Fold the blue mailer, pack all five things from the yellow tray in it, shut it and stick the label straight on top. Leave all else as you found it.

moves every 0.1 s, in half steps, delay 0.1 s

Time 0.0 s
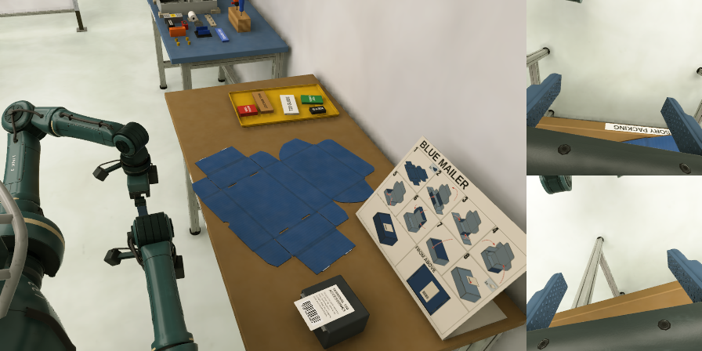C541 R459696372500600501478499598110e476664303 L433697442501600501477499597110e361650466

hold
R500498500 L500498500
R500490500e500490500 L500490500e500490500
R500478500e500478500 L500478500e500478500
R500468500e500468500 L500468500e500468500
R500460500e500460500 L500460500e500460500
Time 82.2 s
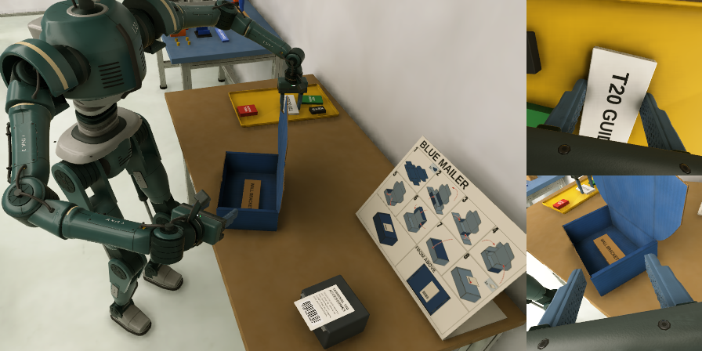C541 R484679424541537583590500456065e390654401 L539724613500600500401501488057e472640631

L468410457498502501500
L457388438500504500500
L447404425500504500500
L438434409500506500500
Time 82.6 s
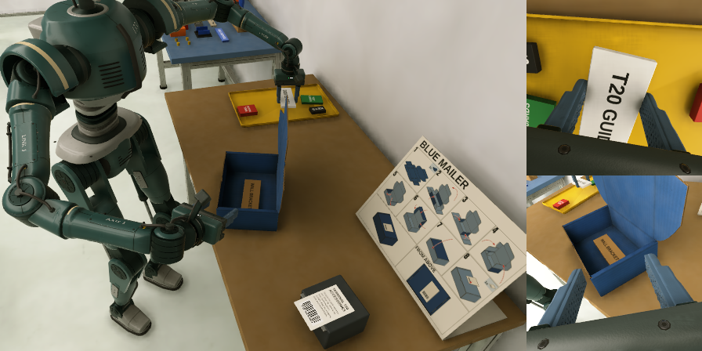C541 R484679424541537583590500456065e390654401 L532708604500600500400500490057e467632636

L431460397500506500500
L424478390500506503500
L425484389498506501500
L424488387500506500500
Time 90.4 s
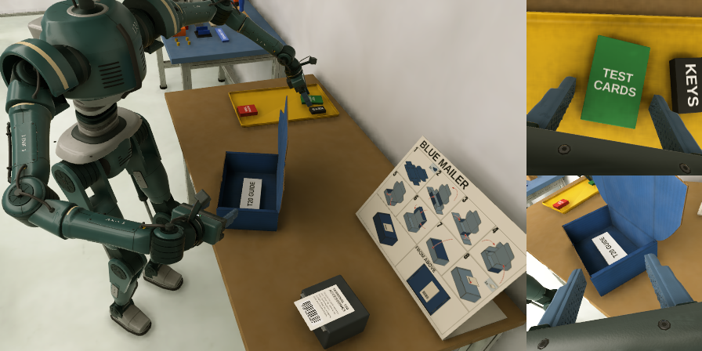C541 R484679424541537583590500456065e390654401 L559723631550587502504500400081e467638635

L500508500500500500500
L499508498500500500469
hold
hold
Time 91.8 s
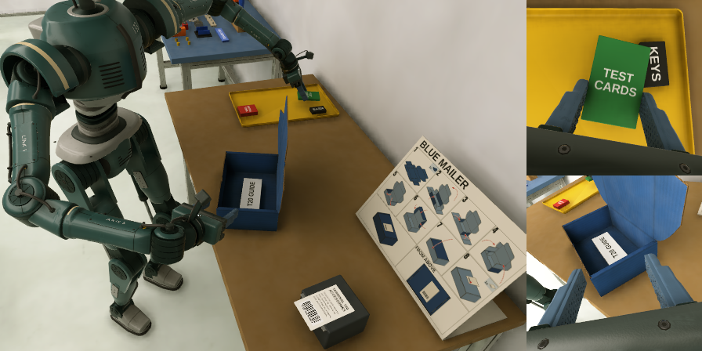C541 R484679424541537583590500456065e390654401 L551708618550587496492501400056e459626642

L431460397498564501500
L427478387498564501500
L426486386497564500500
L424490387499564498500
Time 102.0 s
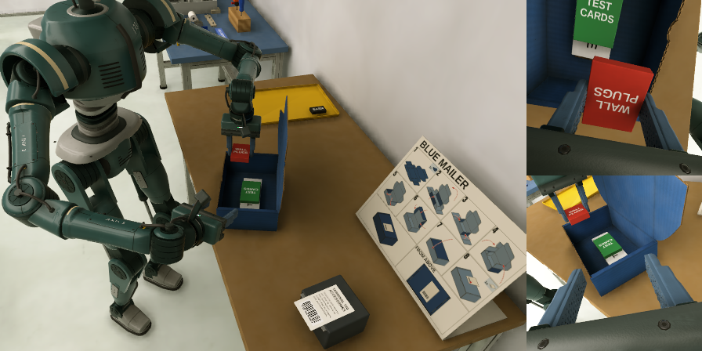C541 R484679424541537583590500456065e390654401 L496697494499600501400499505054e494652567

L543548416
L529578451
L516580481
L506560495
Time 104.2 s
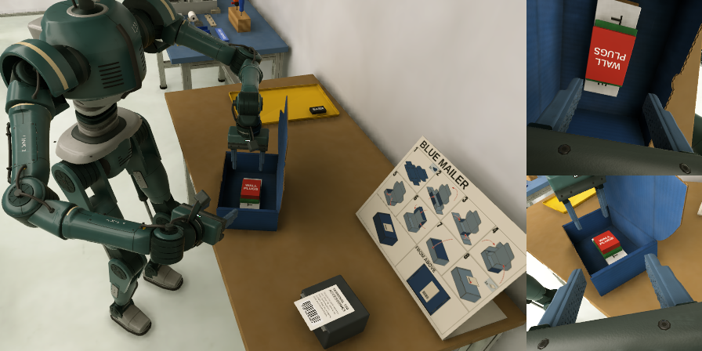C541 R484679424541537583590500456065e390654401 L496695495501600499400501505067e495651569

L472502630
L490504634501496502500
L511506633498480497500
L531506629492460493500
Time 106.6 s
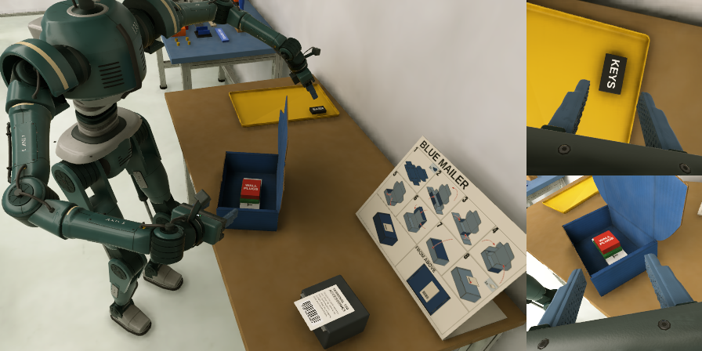C541 R484679424541537583590500456065e390654401 L558703608548587514528500404053e468637635

L502506499
L513542501
L524582505500498500500e523534473
L529588509
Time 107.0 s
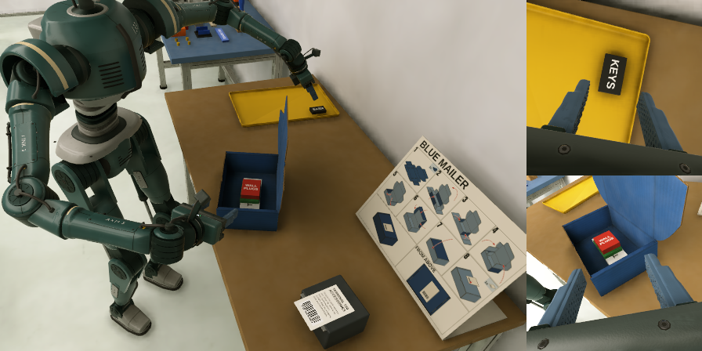C541 R484679424541537583590500456065e390654401 L560709609548587514528500404053e470641632

L532564509
L523546508
L519534506
L512518503
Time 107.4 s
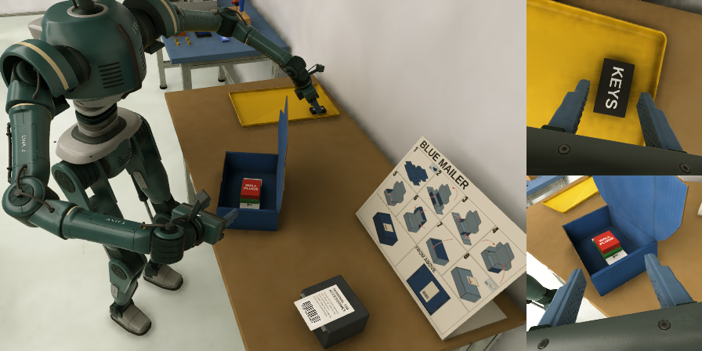C541 R484679424541537583590500456065e390654401 L566722610548587515529500404053e474647626

L504506502
L500506500500500500474
hold
hold
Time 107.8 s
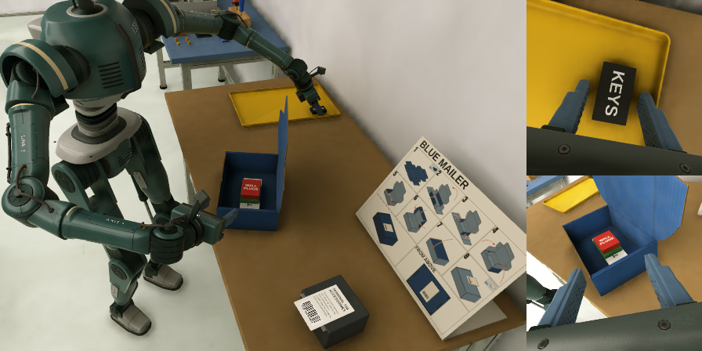C541 R484679424541537583590500456065e390654401 L567723611548586515529500404045e475647625

hold
hold
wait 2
L500506500498500501490
hold
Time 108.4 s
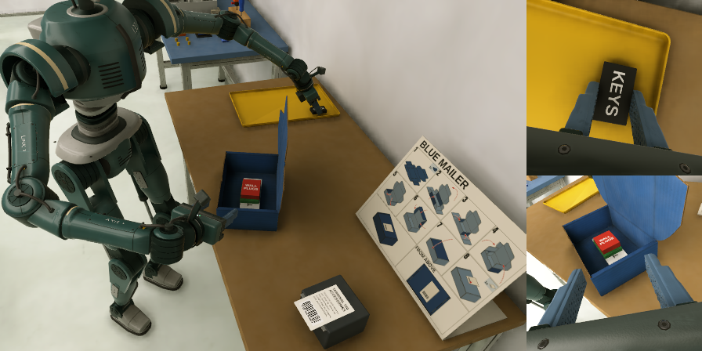C541 R484679424541537583590500456065e390654401 L566723611548586515529500404034e475647626

hold
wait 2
L478464477500504500500
L456422450500512500500
L441400437500534500500
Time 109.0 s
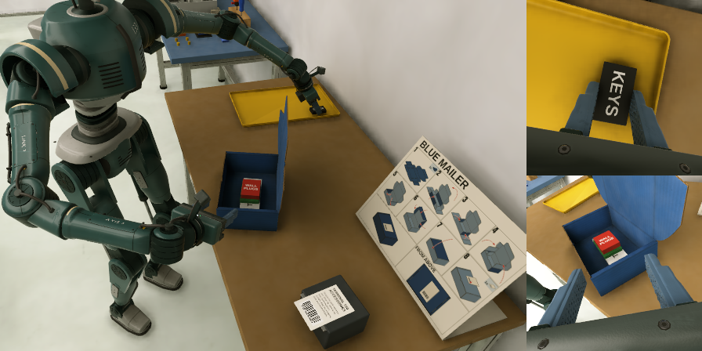C541 R484679424541537583590500456065e390654401 L564719608548586514527500404034e472643630

L435412431498558501500
L429438423498570501500
L423460415498572501500
L418478409500574500500
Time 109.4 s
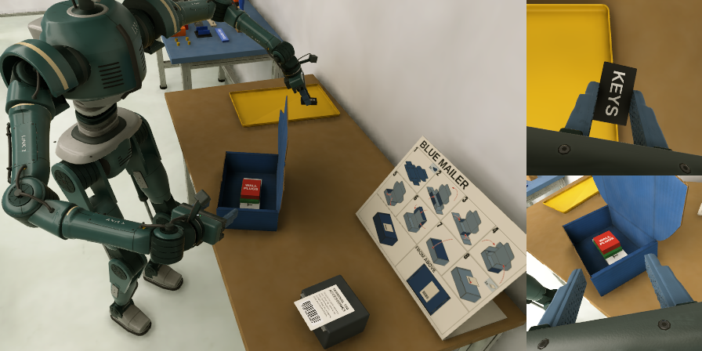C541 R484679424541537583590500456065e390654401 L550703593550587494488500401034e464632638

L415486409500574500500
L414490407498574501500
L413490405498574501500
L416492406498574501500
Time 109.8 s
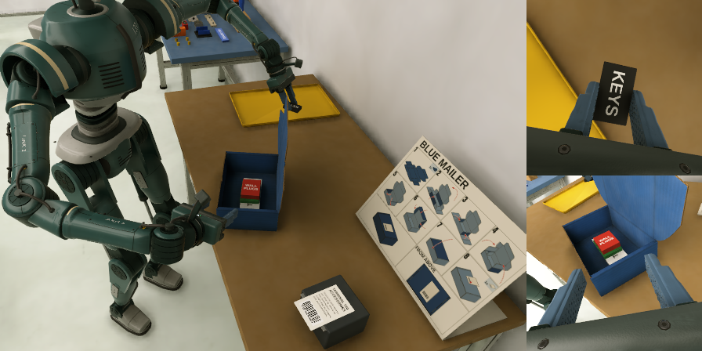C541 R484679424541537583590500456065e390654401 L533700574540587470440501420034e461628640

L414492404498574501500
L413492405498574501500
L415490409499572498500
L415492409499574498500
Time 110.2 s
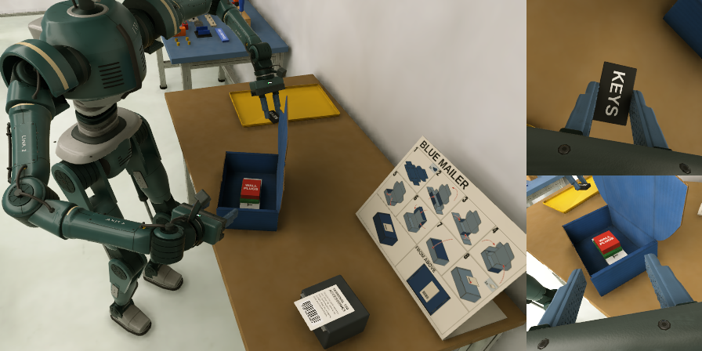C541 R484679424541537583590500456065e390654401 L515699554519587454408500461034e464632638

L417492407500570500500e541540465
L420492402500550500500
L428492396500526500500
L442496384498510501500
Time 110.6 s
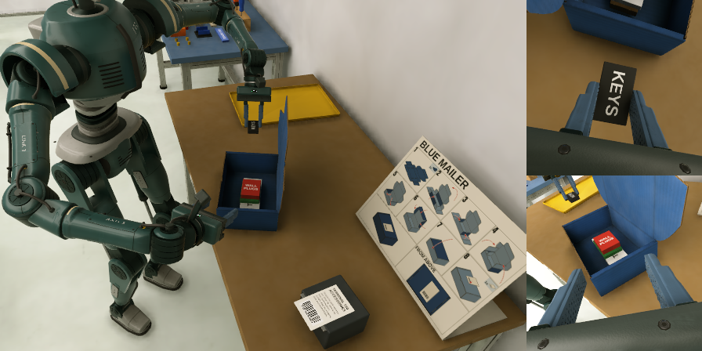C541 R484679424541537583590500456065e390654401 L499697534499587450400501502034e473642629

L465498375
L488498369500500500500
L505498369
L527496371
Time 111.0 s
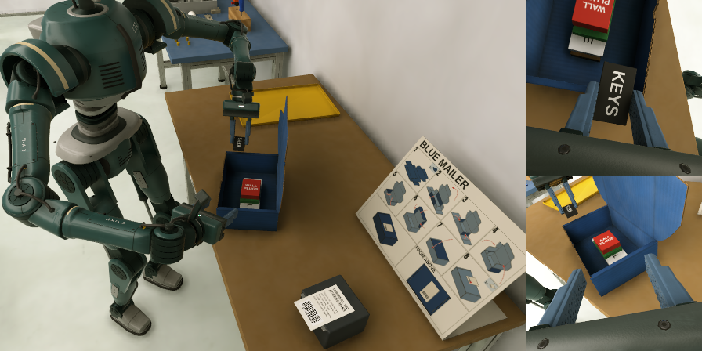C541 R484679424541538583590500456065e390654401 L493697508497587450400500505034e486655606

L543502379
L545524402
L538550427499500498500
L524558462
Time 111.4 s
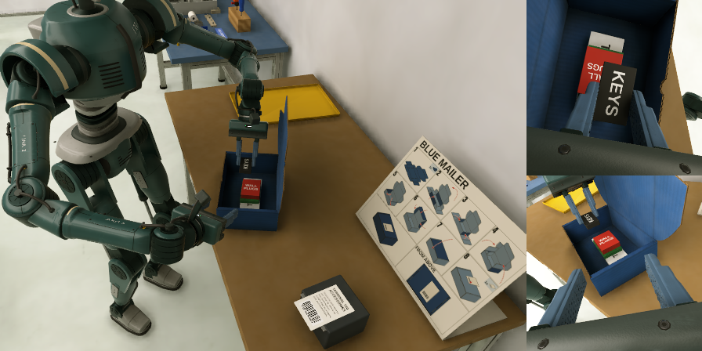C541 R484679424541537583590500456065e390654401 L500700484497587450400499505034e490660584

L512550489
L504536502
L500524503
L500512500
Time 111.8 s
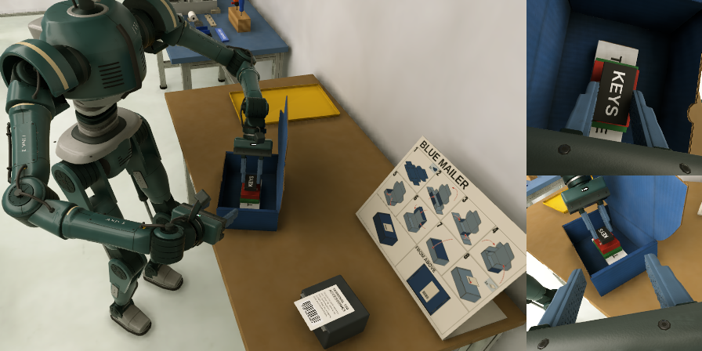C541 R484679424541537583590500456065e390654401 L502709481498587450400500505034e489663582

hold
hold
hold
hold
R469500465500510500500 L501500502500500500513
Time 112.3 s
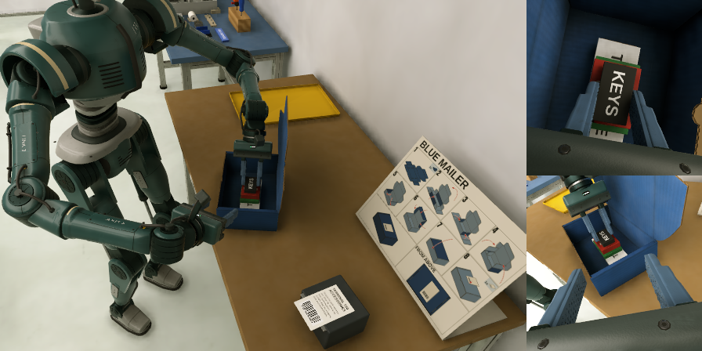C541 R484679424541537583590500456065e390654401 L502710481498587450400500505034e489663582

R437500432500524500500 L500492500
R422500414500536500500 L497454502
R426500420502540499500 L492412506498504501529
R451500447500528500500 L479398523492518503500
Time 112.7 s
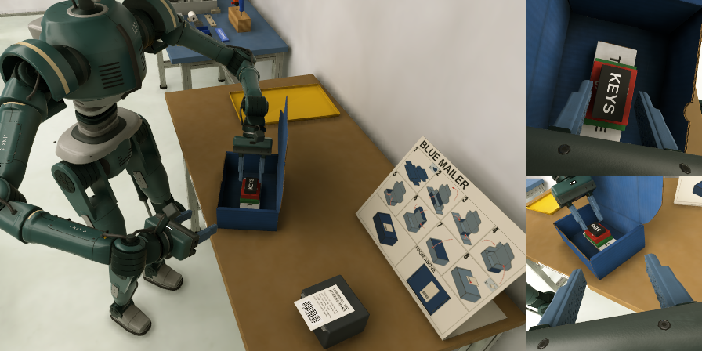C541 R470679409559537572578500437065e369650397 L502701482497586449400500506056e490660583

R477500475500514500500 L462406540486530505500
R495500494 L449416552482538506500
L441424558480538507500
L435428563480540507500
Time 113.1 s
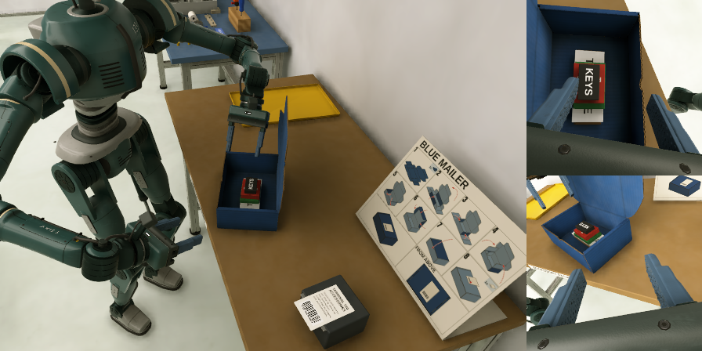C541 R467679406563537568574500432065e364648397 L492683492481580442404499529075e490655596

R500500500 L437430563483538507500
L444438556485534506500
L455450543486528505500e488480541
L473472525491518504500
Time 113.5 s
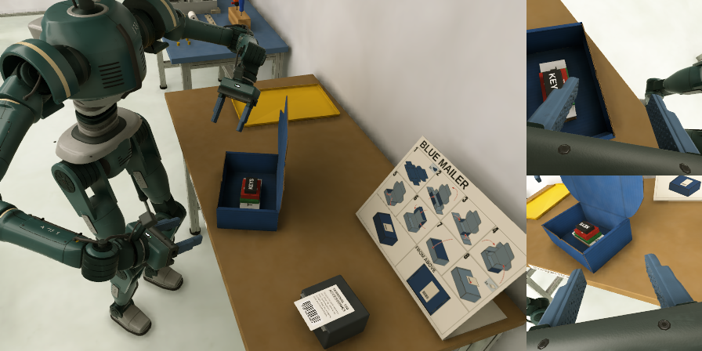C541 R467679406563537568574500432065e364648397 L480670503465572440414500551075e487651607

L492490509
L498500501
hold
hold
B501497505
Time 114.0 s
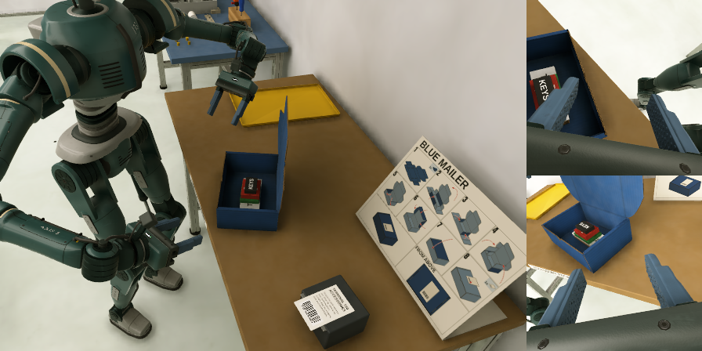C541 R467679406563537568574500432065e364648397 L479668504462571440416500554075e487650608

B504491513
B507485523
B509480531
B511475539
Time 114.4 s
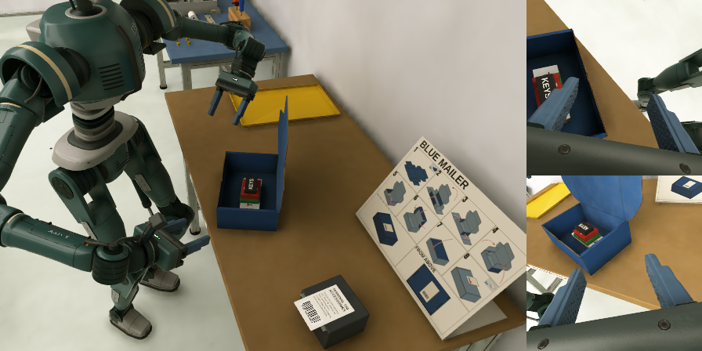C541 R474679405559537572577500437065e371648390 L480668504465571438413500549075e482650608

B514471547
B516468552
B517466555
B517464557
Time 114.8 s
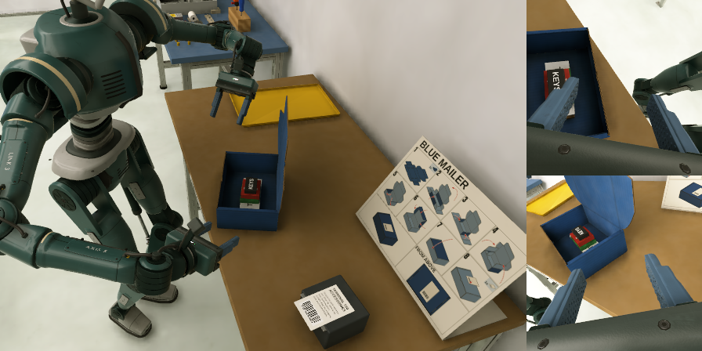C541 R491679405548537580586500449065e392648375 L483668504475570434407500536075e469650607

B518464559
B517464558
B517466555
B515468551
